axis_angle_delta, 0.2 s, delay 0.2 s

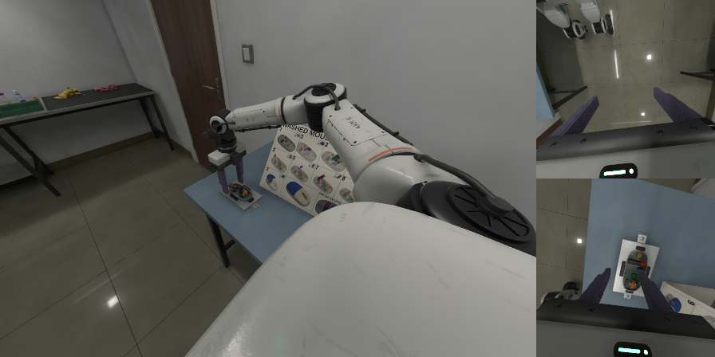R 551 -400 77, 1 -1 -100, -1 -100 1, 69. L 519 319 421, 0 0 -100, 0 100 0, 128. Base. Head -52 40. Camera 122 -67 549, 47 -61 -64, -79 -61 0

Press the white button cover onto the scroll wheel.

right position: -7.5 8.6 0.0; rotation: 0.02 0.07 1.00 10.7; gripper: 6.9
left position: 0.0 0.0 0.0
